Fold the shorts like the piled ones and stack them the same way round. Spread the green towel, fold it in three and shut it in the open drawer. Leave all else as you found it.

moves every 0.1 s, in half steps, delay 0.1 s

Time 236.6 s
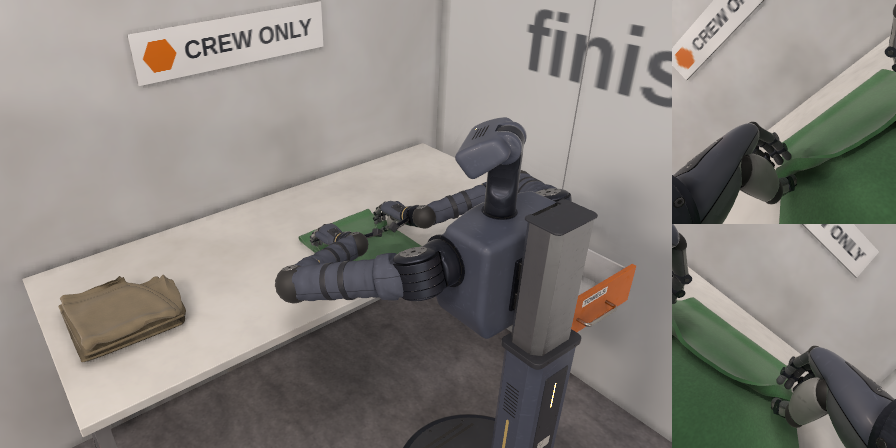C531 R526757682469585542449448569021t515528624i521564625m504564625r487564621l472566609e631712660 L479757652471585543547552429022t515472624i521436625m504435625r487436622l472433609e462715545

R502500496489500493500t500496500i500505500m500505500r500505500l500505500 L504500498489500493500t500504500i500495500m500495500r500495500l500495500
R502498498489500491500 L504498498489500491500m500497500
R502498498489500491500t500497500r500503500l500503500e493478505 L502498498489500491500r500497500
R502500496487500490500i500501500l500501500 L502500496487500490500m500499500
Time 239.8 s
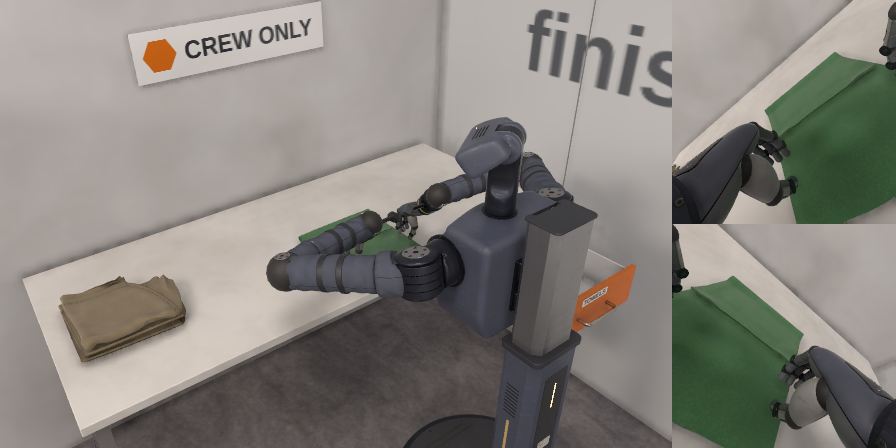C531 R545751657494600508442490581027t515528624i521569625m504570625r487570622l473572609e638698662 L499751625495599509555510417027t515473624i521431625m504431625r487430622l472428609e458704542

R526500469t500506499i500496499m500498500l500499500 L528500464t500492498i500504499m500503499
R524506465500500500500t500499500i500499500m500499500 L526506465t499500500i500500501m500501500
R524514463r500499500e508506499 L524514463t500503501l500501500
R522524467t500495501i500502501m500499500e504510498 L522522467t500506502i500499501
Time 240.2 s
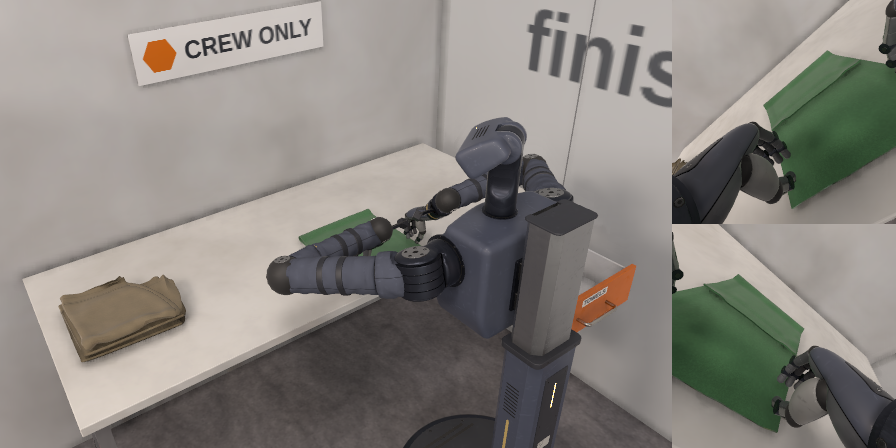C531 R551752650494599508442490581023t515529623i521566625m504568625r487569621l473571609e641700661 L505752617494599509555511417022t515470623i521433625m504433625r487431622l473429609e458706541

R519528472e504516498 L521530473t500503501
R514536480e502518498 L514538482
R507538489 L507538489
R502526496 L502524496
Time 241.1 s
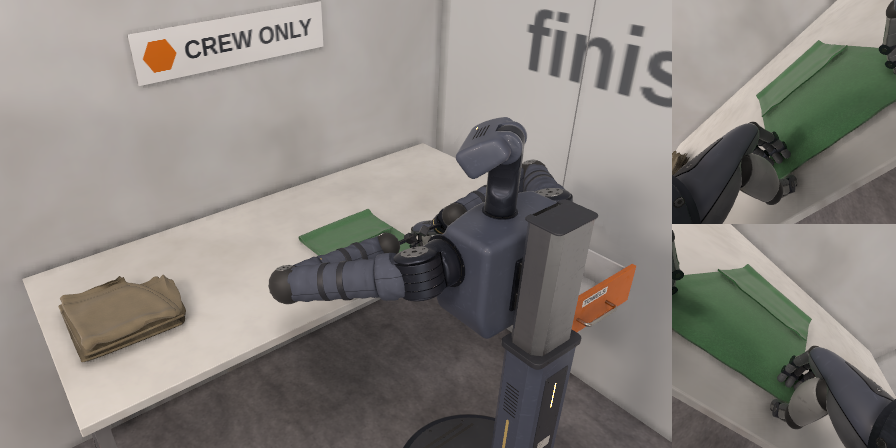C531 R554761644494599508442490581026t515526624i521568626m504568625r487568621l473571609e642704661 L509761611494599508555510417026t515473624i521432626m504432625r487431622l472430609e459711540

R498504504t501512497i500493498m500497499 L496504502502500502500t501489498i500507498m500503499
R498504504502500502500t502523493i500488497m500494498 L497504504t502478494i500512497m500506498
R498502504t502524491i499487496m500494498r500498500 Lt502478492i499512496m500506498
R498500502t504529486i499483494m500491497r500498500l500498500 L498502502502500502500t504472486i499516494m501509497r500502500l500502500
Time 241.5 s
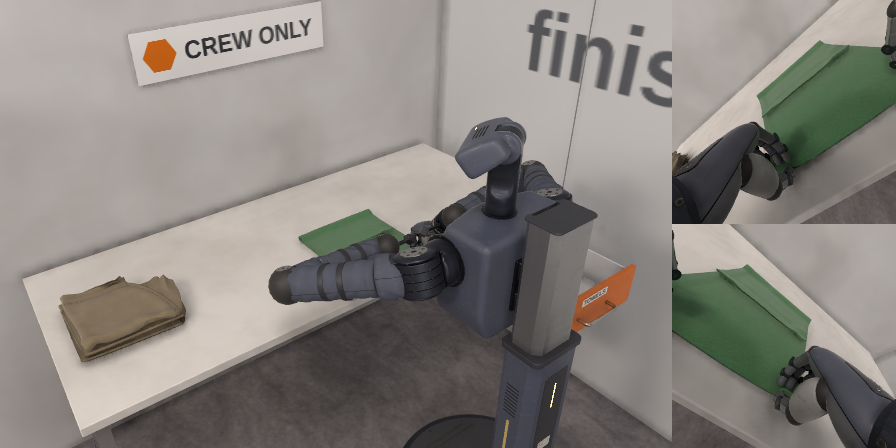C531 R554761645493599509442489581004t516542620i521559623m504563624r488562621l472564609e642705660 L508761612494599509555511417005t516459621i521441623m504436624r487438622l472437609e459712539

R498500502502500502500t504525486i499483493m501491497r500497500l500497500 L498502502t504473485i499518493m501510497r500503500l500503500
R498500502i500482492m501492497r500497500l500497500 L498500502t503480489r500504500l500503500
R498502504t503520489i500480492m500492498r500496500l500496500 L498500502502500500500t503486492i499516494r500504500l500503500e500494502
R498502504502500500500t503518489r500496500l500496500 L498500504t499516507i500496501m499494503r500502500
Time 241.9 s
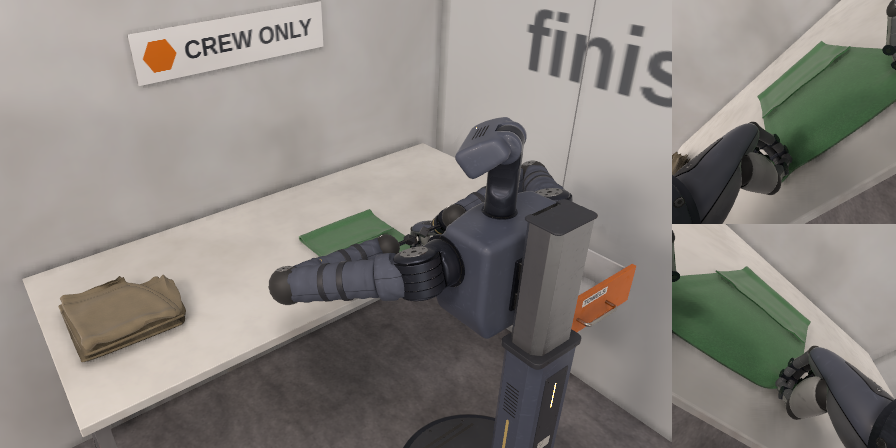C531 R554761645492599510442487581000t517553616i523555623m505559623r488559621l472561609e642705660 L508761612493599511555513417000t516448617i521443624m505444622r487442622l472440609e459712539

R498500502502500502500t503517490i494485494m500491497r500496500l500496500 L498500504502500502500t500506504i500502500m499497502r500502500l500502500
R498500502t502506498i496495499m501495499r500495500l500496500 Lt500513507i501499502m500498503r501500500l500501500
R498500502502500502500t502500502i497497500m500498501l500497500 L498502502t500504504i500500502m500502502r500504500l500504500
R498500502t501479514i500507505m500501504r500495500l500494500 L498502502502500502500t500503503i500502501m500502501r500505500l500506500
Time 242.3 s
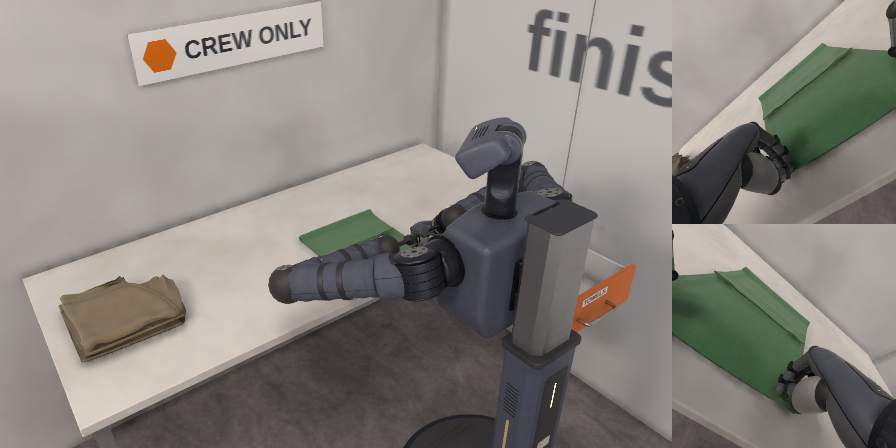C531 R553761646491599511442486580000t514564611i521547621m504553622r487554622l472556609e642705660 L508761613492599512555514418000t515456622i521443625m504442624r488443622l472442609e459711540

Rt501479513i500504504m500500503r500495500l500494500 L498504502t500500501i500505500m500504500r500505500l500506500
R498502502t502481511i500501502m501498501r500495500 Lt500497501i500506500m500504500r500506500l501506500
Rt502484509i499496499m501495500 Li500506499m500504500r500505500
R498504502500500500500i499494499m501494500 Lt500497500i500507498m500504500
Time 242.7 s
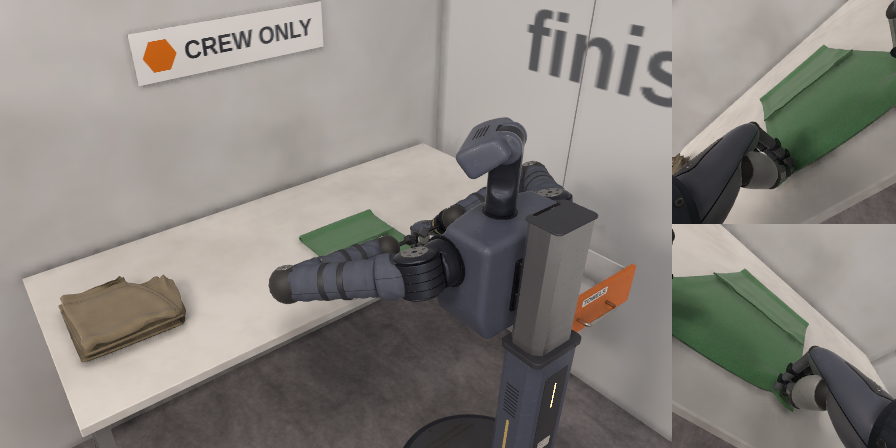C531 R553761646491599512442485580000t514561616i522552626m503552626r487548622l472549609e642705660 L508761614491599513555516418000t515456625i521446626m504446625r487450622l472449610e459711540

Lm500505500
R500506500t501486507 Lm500505500
Rt502493503i498492497m501494497 Lt501493498i499505498m500501499
Rt504508494i497483492m502489494 Lt503476491i498513495m501504497
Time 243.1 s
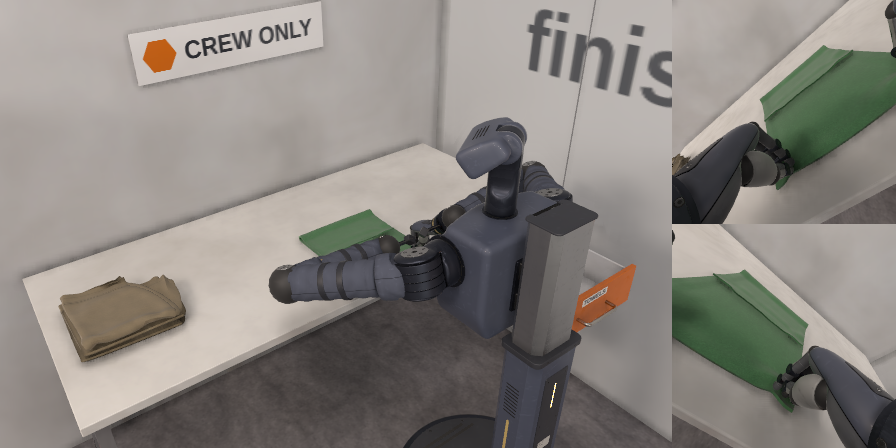C531 R553760646491599513442484580000t514560619i523553626m503551627r487547622l472549609e642705660 L508760614491599513555516418000t515456625i522447626m504450626r487453622l473451610e459711540

Rt506521483i496475487m502485491 Lt505460479i497522490m501509494
Rt507523483i497474487m502484491 L498506500t508455471i497526486m501512493
Lt508458473
Rt507522484i497478488m502485492
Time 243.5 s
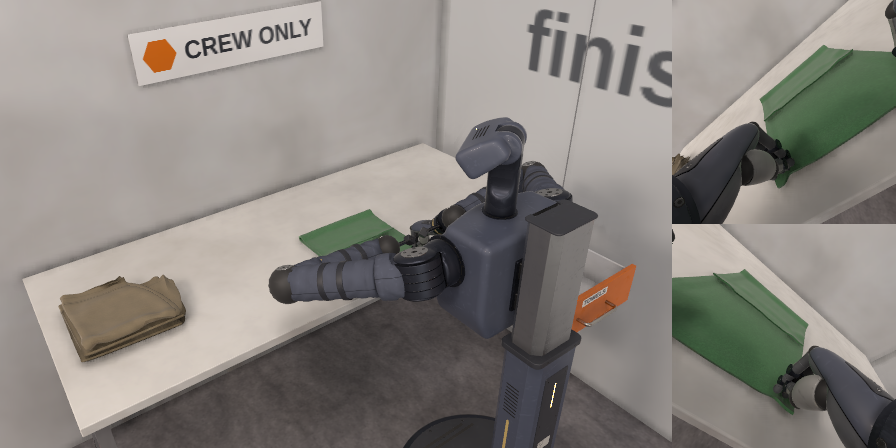C531 R553761646491599513442484580000t513561617i522548625m503549626r487547622l472549609e642705660 L507761614491599513555516418000t513448623i522448626m503450625r487453622l473451610e459711540

Lt509462474i497524487m502511494
hold
hold
Lt509465476
hold
hold
Li497524487
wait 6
R502496500 L500494500
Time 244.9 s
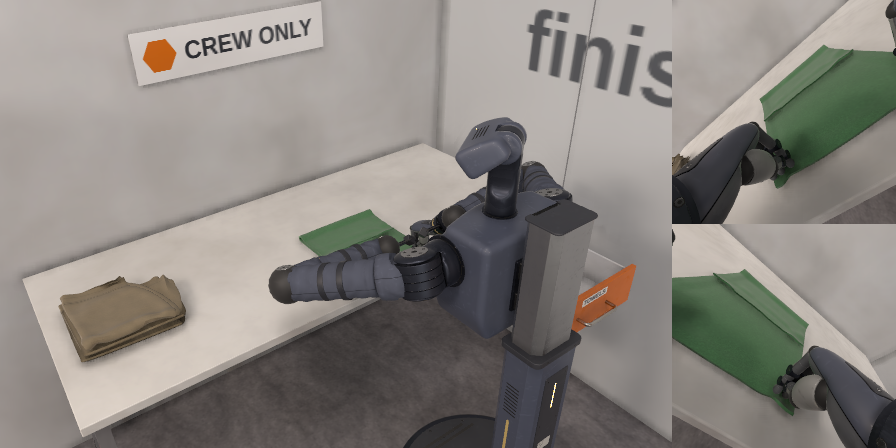C531 R553761646491599513442484580000t513561616i522547624m503549626r487547622l472549609e642705660 L507761614491599513555516418000t513443621i522449625m502451624r487453622l473451610e459711540

R500486500498500498500t506518487i497481490m502487493 L500486500498500498500t508470480i497522489m503509495
R500482500t505509494i498488494m501492495r500503500l500503500 L500482500498500498500t506481489i498515493m502505497r500497500l499497500
R498484500498500498500t503493503i499498498m501499497r500505500l500505500 L500484500498500498500t503500498i499506497m501501499r500496500l499495500
R498490500t502473508i500511501m500511500r500513500l500516501 L500490502t502517503i500491501m500490501r500487500l499488500
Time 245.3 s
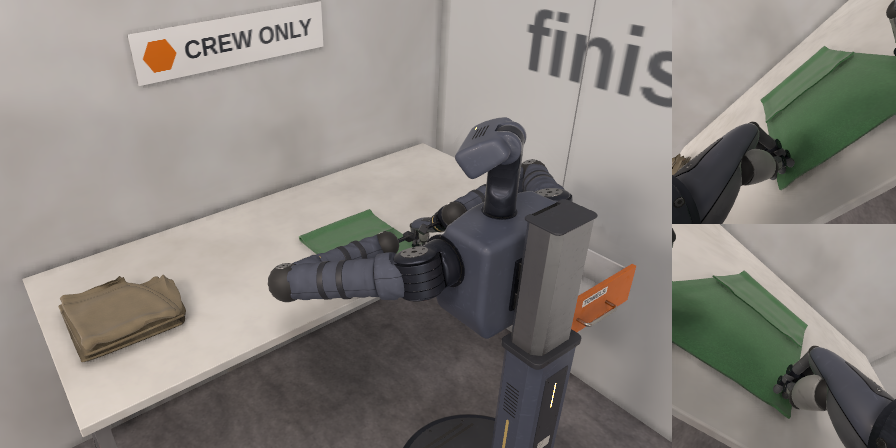C531 R553758646492599512442486580000t512561616i521548624m502549625r487548622l472551609e642704661 L507758614492599512555514418000t513443621i521448626m504451624r487451622l472449609e459710540

R498494500498500498500t503479508i500506501m501505500r500505500l500505500 L498494502498500498500t502516504i500499500m501497501r500496500l500496500
Rt501470509i501514501m500511501r500509500l501509499 Lt500524504i500491501m499489501r500491500l500494500
R500498502498500498500t500475509i502510502m501507501r500503500l501501499 L500498502498500498500t500520504i501494502m500493502r500498500l501498500
R500500500t500466509i503519503m500515502r500510500l500510500 Lt499528504i501485502m499486502r500490500l499490500
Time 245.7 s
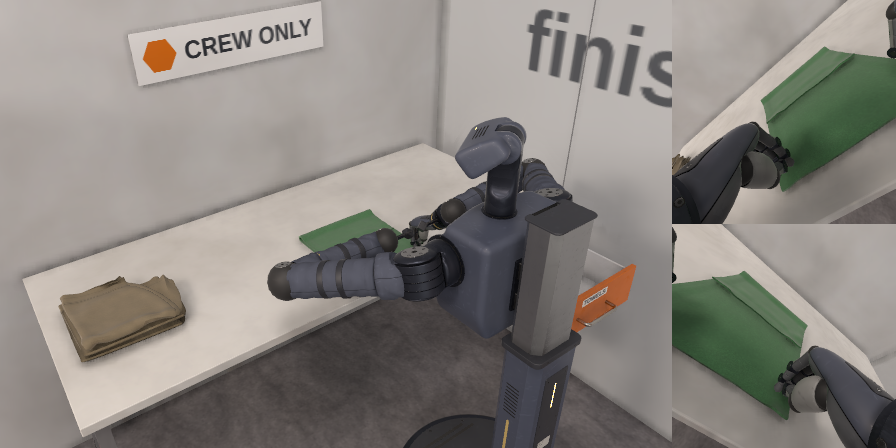C531 R553757646493599510442487580000t514559615i521550622m503552623r487558622l472561609e641703661 L507757614493599511555513418000t514446618i522448624m503449623r487442622l472441610e459709540

R500502500t499472509i502512504m500508502r500502500l500501500 L500502502498500500500t499521505i502491503m500491503r500498500l500497500
R498504500498500498500t499465508i502519504m499515502r500509500l500508500 L498504500498500500500t499516501i500489501m500489501r500491500l501492500
R498504500t500486502i499505501m501503500r500501500l501500500 L500504500498500498500t500505500i499497499m501496500r500497500l501496500
R498504500498500498500t500488500i499509500m501509500r500508500l500508500 L500506500498500498500t501511501i498490499m500489500r500489500l501490500
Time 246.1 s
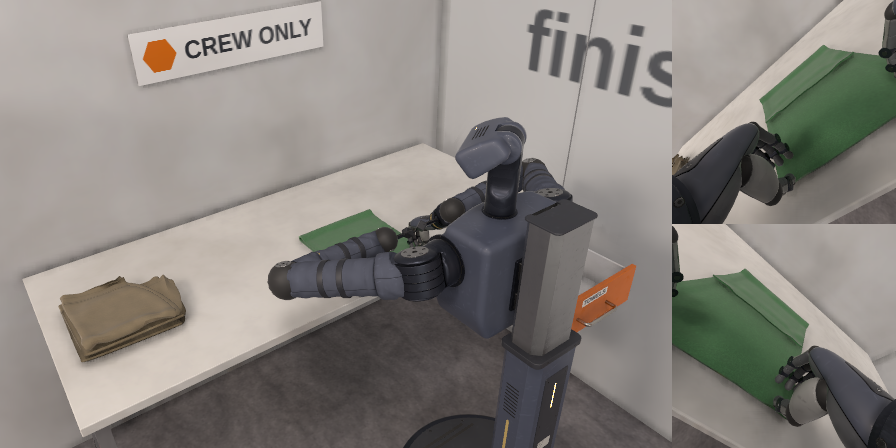C531 R552757647494599509442489581021t513529623i524566626m503565625r487566622l472568609e641703661 L507757614494599509555511417023t513472623i523434627m503435626r487434622l472433610e459709541

R500506500t501490501i499509500m501509500r500509500l500509500 L500506502498500498500t501509501i499491499m500491500r500491500l500490500
R500504502498500500500i499508500m500509500 L500504502i499493500
R500504502 L500502502498500498500t501503500
R500502500 L500502500i499500499
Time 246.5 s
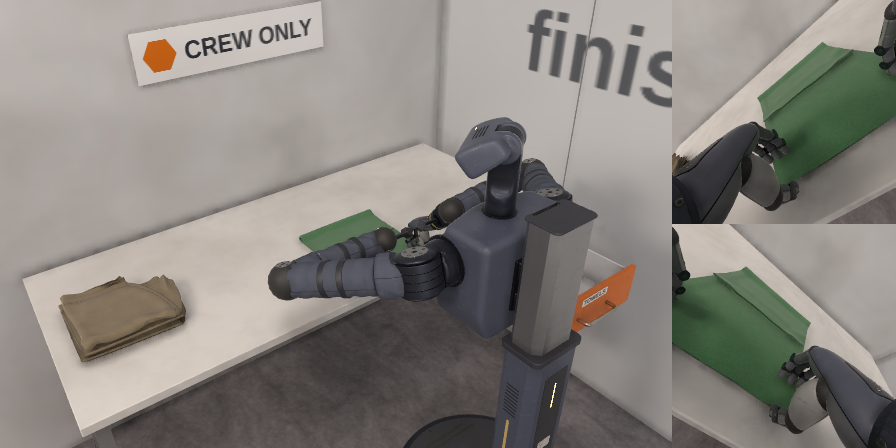C531 R552758647494600507442491581041t514519624i522575626m504574625r487575622l472577609e641703661 L507758615495600508555509417042t514482624i522425626m503425626r487425622l473423610e459709541

R500500498500500498500
R500500498t501500500i499500499
Lt500500501
Ri499500500
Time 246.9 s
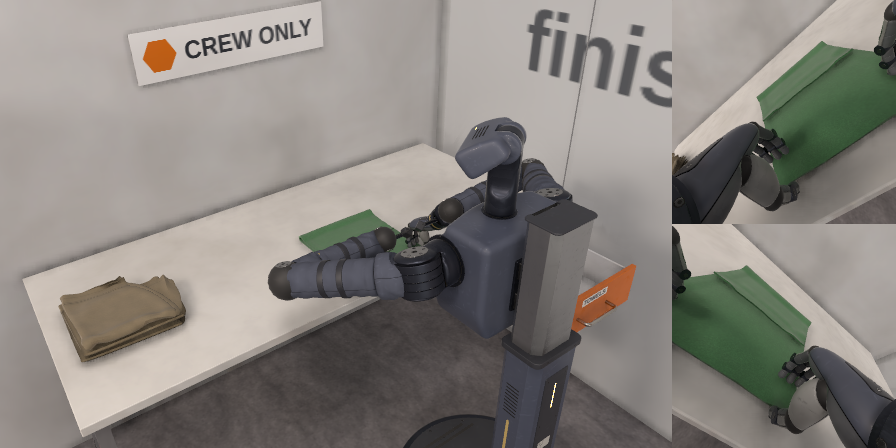C531 R552758647495600507442491581042t514518624i521575625m504575625r487576622l472577609e641703661 L507759615495600507555508417042t515482624i521425625m503425626r487424622l473422610e459709541

R502506498498500500500 L500506500
R503512496 L500512500
R502512498 L500514500
R500510498e496498500 L500512500
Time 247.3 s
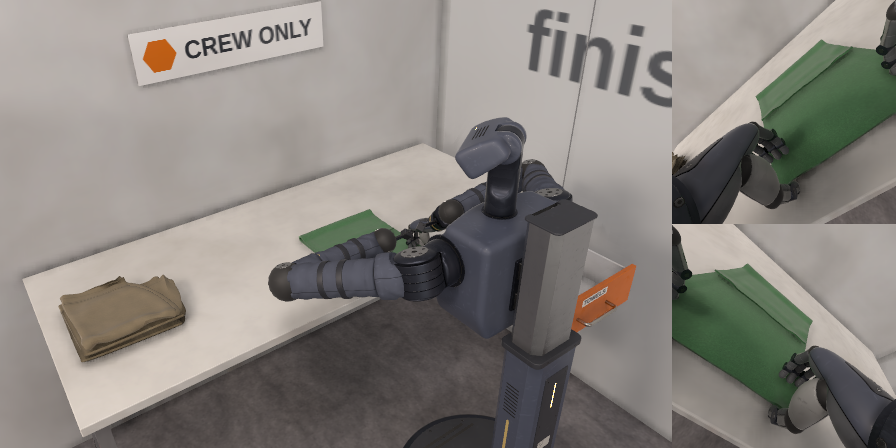C531 R553760646495600506442492581042t515518624i521575626m504575625r487576622l472577609e641704661 L507760615495600507555508417042t515482625i521425625m503425626r487424622l473422610e459710541

R500508498
R500506500i500499500r500497500l500498500 Lt501499500m501501499r500503500l500502499
Rt501505500i500496500m500499500r500493500l500494500 Lt501494499i500502500m501503499r500506500l500506499
Rt502513498i500492498m500496499r500494500 Lt501488498i500506499m500504499l500506500
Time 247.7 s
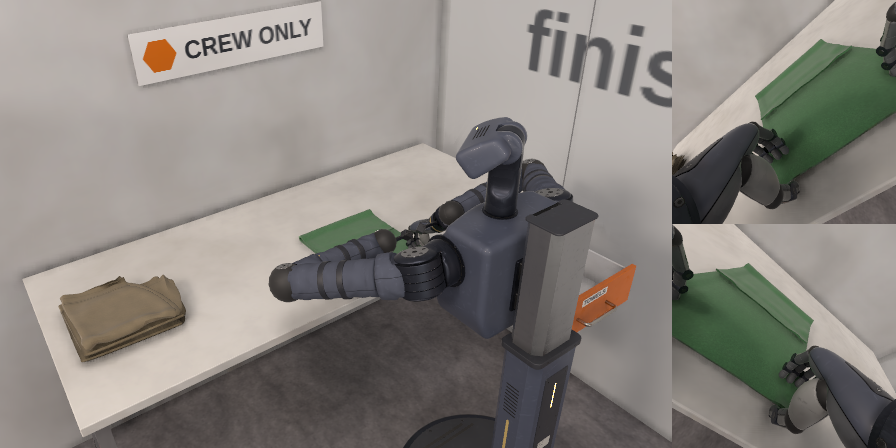C531 R553761646495600506442492581041t514519624i521575626m504575625r487574622l472576609e641704661 L507760614495600507555508417041t514481624i521425625m504425625r487426622l473424609e459710540

Rt503525494i500487497m500493498r500496500l500496500 Lt502477495i500511498m500506499
R500504502502502500500t504535487i500481494m501489497r500497500l500497500 Lt502476493i500513497m500507498r500503500l500502500
R500502500502500502500t503528489i500483496m501490498r500496500l500496500 L500502500502500502500t503471488i499517495m500511497r500504500l500504500
R502500498502500502500t501514495i499489497m500493499r500495500l500495500 Lt502482493i499513497r500505500l500505500
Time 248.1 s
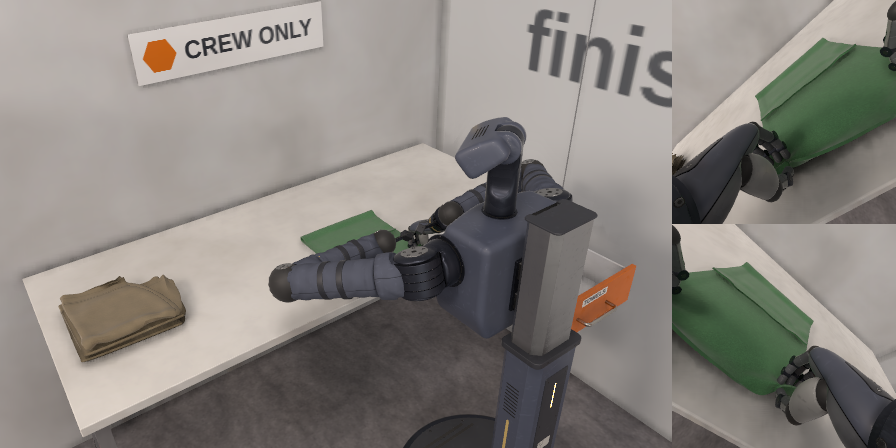C531 R553761646495600507442491581005t517544618i521562623m504566623r487568622l472570609e641704661 L507761615495600507555509417009t516458619i521437623m504433623r487431622l472429609e459711540

Rt500507498i499490498r500495500l500494500 Lt501492498i500508499m500506500r500505500l500505500
R500502500502500500500t500503499i499491498m500496500r500495500l500494500 L500502500t501496500i500508499r500505500l500504500
R500502500502500502500t500499501i500493499m500497501r500496500 L500502500502500502500t501499501i500507499r500505500l500504500
Rt500498502i500495499m500498501r500496500l500497500 Lt500501501i500506499m500503500r500505500l500505500
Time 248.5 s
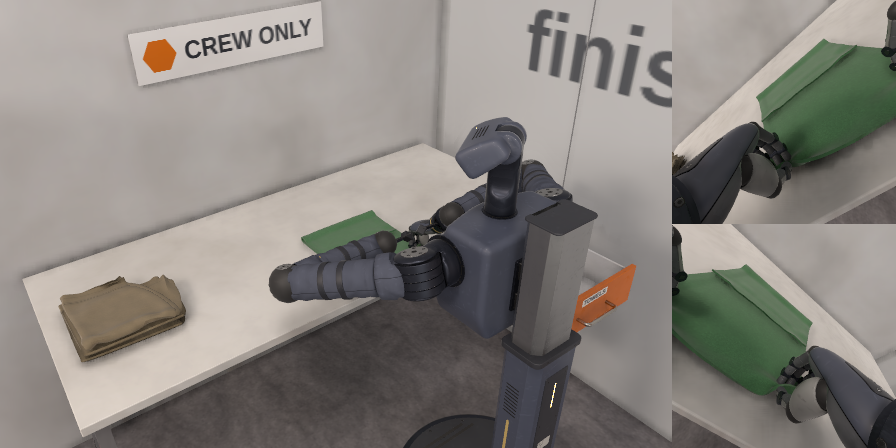C531 R553761646494599509442490581003t517544619i520561624m504563623r487562622l472563609e641704661 L507761615494599508555510417001t516454619i521438624m504438624r487438622l472435609e459711540

R500502500502500502500t499498502l500498500 L500502498502500502500t500504502i500504499m500502500
R500504500t500501501i500495499m500498500r500497500l500498500 L500504500502500502500t500503502l500503500
R500504500502500502500t500504499i500494499m500497499l500498500 L500504500502500502500t500501501i500505499m500503500r500501500
R500502500502500502500t501508497i500493498m500496499 L500504498502500502500t500497499i500506498
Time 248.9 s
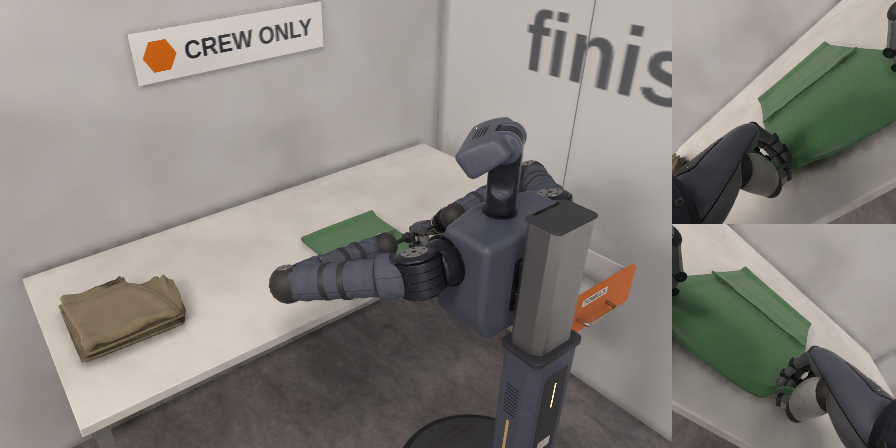C531 R553761646493599510442487581004t516541621i521559624m504562625r487558622l472560609e641705661 L507761615493599511555513417002t516456620i521439624m504439624r487442622l472440609e459711540

R500502500502500502500t501514494i500489496m500494498r500499500l500498500 L500504498502500502500t501488495i500511496m500506498r500501500l500501500
R500504500504500502500t502518492i499487495m500494498r500499500 L502504498502500502500t502483492i499514495m501507497r500502500e500498502
R502504500504500502500t503524488i499484494m501492497 L502504498504500503500t503477488i499517493m501509496
R502502500504500503500t504528484i499481492m501491496r500498500l501499500 L500504500504500503500t503474485i499520492m501510496l500501500
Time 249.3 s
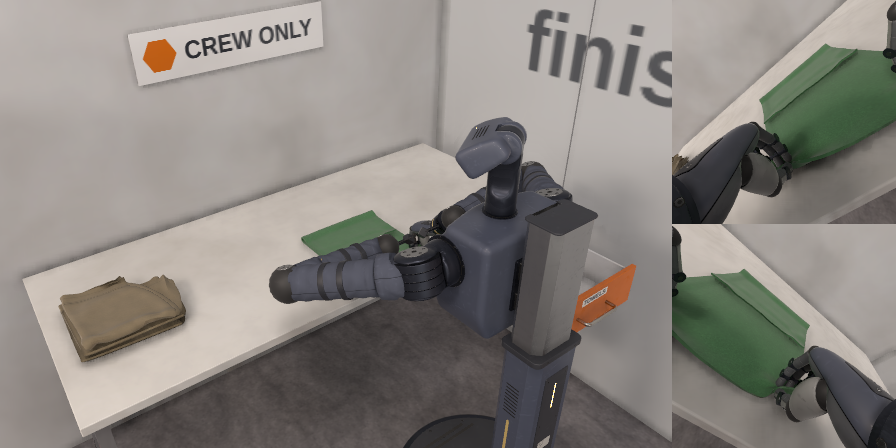C531 R553761646491599513443484580002t516542621i521558624m504559624r487557622l472558609e641705660 L507761614491599513555516418000t516455620i521440624m504441624r487443622l472441609e459711540

R500504500504500503500t504531482i499478491m501490496 L500504500504500503500t504472483i499522491m500510496r500501500
R500504500504500503500t504532481i498477490m500489496r500498500l500498500 L500504498504500503500t504471482i499523491m500511496r500502500l500502500
R500504500507500505500t504533480 L500504498507500505500t505470482i501523490
R502504500509500505500i499475489m500488495r500498500l500498500 L500504498509500505500t506470481i504523490m501511495r500502500l500502500
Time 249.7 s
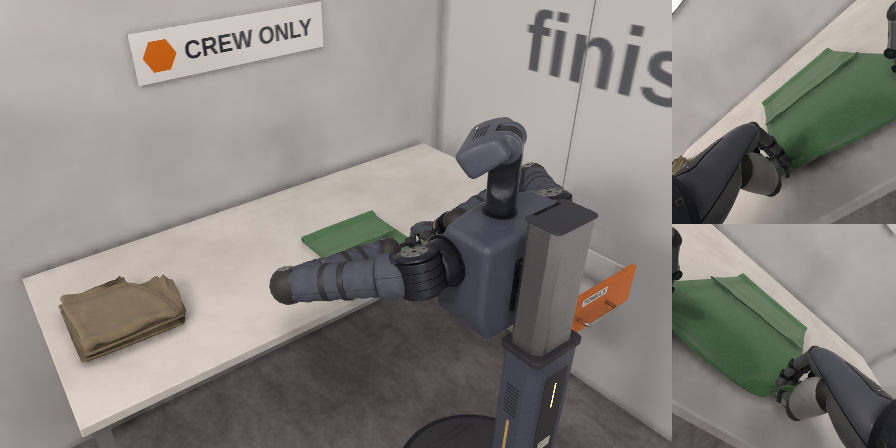C531 R553761646488598517443479580000t517543621i521559625m504558625r487555622l472557609e641706660 L507761614488598517554521419000t515454620i517440625m504443624r487445622l472443609e460712540

Rt505534480r500498500l500498500 Lt504471482i500525489m501513494r500502500l501502500
R498500502496500498500t505534479i499474488m501488494r500498500 L498500502500500500500r500502500l501502500
Rr500498500l500498500
R500502502t505534479i500473488m501487495 Lt503471481m501513494r500501500l500502500
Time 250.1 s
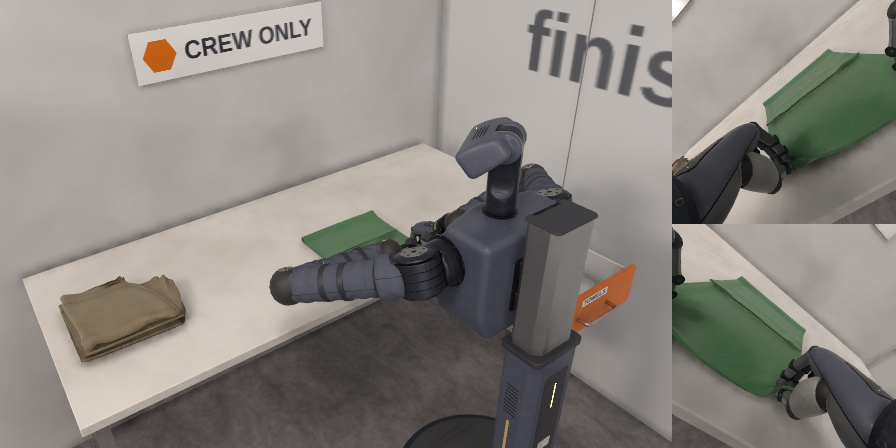C531 R553760646486598518443478579000t516544622i520559625m504558625r487552622l472554609e642707660 L507761614488598518554522419000t518452620i520441625m504442625r487447622l473445609e460713540

Li499525488
Rt505535478m500487494
R498494502498500498500t505536478r500499500l500499500 L498492502498500498500m500514494
R497478506495500495500i499473487 L497474504496500497500t502470481r500501500
R495464509495500495500m502487494r500499500l500499500 L495462509494500497500i497524489
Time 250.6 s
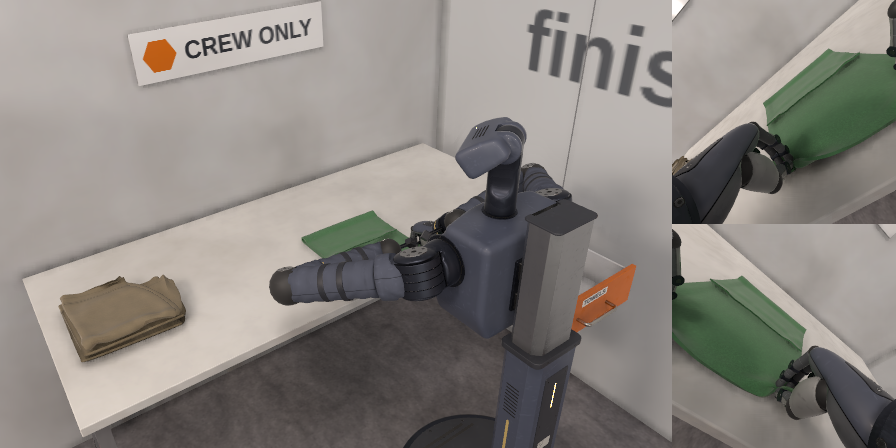C531 R553760646487598517443479579000t516543622i520558626m503556625r487551622l472553609e642707660 L507760614488598517554521419000t519452620i523442625m505443625r487448622l473447609e459712540

R493460511493502495500t505537477i499472487r500499500l500499500 L493458511494500497500
R494460513493502493500 L491460511493500495500t502470480i497525488r500501500l500501500
R492462513493500493500r500499500 L490462513493500495500t503469480m501513494
R490462515493500495500m500487493l501499500e495468505 L490462515491500495500r500501500e497466510
